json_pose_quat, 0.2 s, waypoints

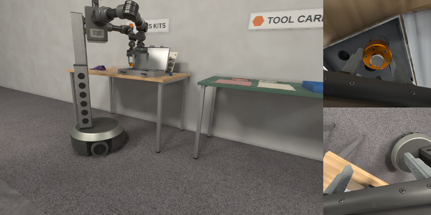R 379 -402 951, 0 0 -100, -100 0 0, 110. L 420 161 918, 0 0 -100, 99 10 0, 57. Base. Camera -16 -1916 1007, 36 89 -28, 93 -36 4
{"right": {"position": [0.379, -0.402, 0.951], "rotation": [0.000, -0.707, 0.708, 0.001], "gripper": 0.110}, "left": {"position": [0.420, 0.161, 0.918], "rotation": [0.002, -0.670, -0.742, 0.001], "gripper": 0.057}, "base": [0.000, 0.000, 0.000]}

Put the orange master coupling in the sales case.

{"right": {"position": [0.378, -0.402, 0.951]}, "left": {"position": [0.425, 0.156, 0.889], "rotation": [0.000, -0.668, -0.744, -0.003], "gripper": 0.048}}
